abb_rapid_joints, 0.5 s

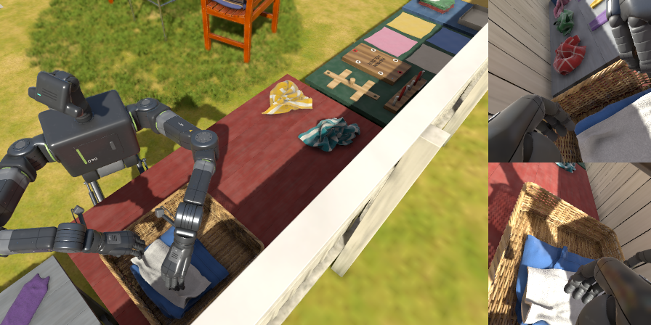R joints 104 32 -79 90 107 -69 -25, 526 -36 942, 2 -1 -100, 14 99 -1, 44, tips 15 17 125, 21 76 125, 4 76 126, -12 76 122, -28 78 110. L joints 109 22 -87 58 103 -65 -25, 676 78 947, 7 7 -99, -51 86 2, 44, tips 15 -17 124, 21 -76 125, 4 -77 125, -12 -77 121, -27 -79 109. Torso joints 174. Base. Camera 1068 65 1951, -53 32 -79, 50 87 2
T_ROB_R: MoveAbsJ [104.4,31.8,-79.1,89.5,107.2,-69.1,-25.2], vmax, fine, tool0;
T_ROB_R: g_MoveTo 44.2;
T_ROB_R: Set_thumb [15.1,17.0,124.6];
T_ROB_R: Set_index [20.9,76.2,125.4];
T_ROB_R: Set_middle [3.8,76.2,125.7];
T_ROB_R: Set_ring [-12.3,76.5,121.8];
T_ROB_R: Set_little [-27.7,78.4,109.5];
T_ROB_L: MoveAbsJ [108.9,21.6,-86.5,58.2,102.7,-65.1,-25.3], vmax, fine, tool0;
T_ROB_L: g_MoveTo 44.4;
T_ROB_L: Set_thumb [15.2,-17.0,124.4];
T_ROB_L: Set_index [20.9,-76.1,125.3];
T_ROB_L: Set_middle [4.0,-76.6,125.2];
T_ROB_L: Set_ring [-12.5,-76.6,121.4];
T_ROB_L: Set_little [-27.4,-78.8,109.1];
Set_torso [174.3];
Set_base [0.0,0.0,0.0];

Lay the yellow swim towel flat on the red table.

T_ROB_R: MoveAbsJ [108.7,38.7,-80.6,100.2,99.6,-66.2,-1.0], vmax, fine, tool0;
T_ROB_R: Set_thumb [15.0,16.7,124.6];
T_ROB_R: Set_index [20.8,76.7,125.5];
T_ROB_R: Set_middle [4.2,76.3,125.3];
T_ROB_R: Set_ring [-12.2,76.4,122.0];
T_ROB_R: Set_little [-27.5,78.0,109.3];
T_ROB_L: MoveAbsJ [111.7,32.4,-86.5,72.0,100.0,-65.3,-12.2], vmax, fine, tool0;
T_ROB_L: g_MoveTo 44.8;
T_ROB_L: Set_thumb [15.2,-17.1,124.4];
T_ROB_L: Set_index [21.0,-76.5,125.1];
T_ROB_L: Set_middle [4.0,-76.7,125.2];
T_ROB_L: Set_ring [-12.4,-76.7,121.4];
T_ROB_L: Set_little [-27.4,-78.9,109.0];
Set_base [-0.1,0.1,0.0];
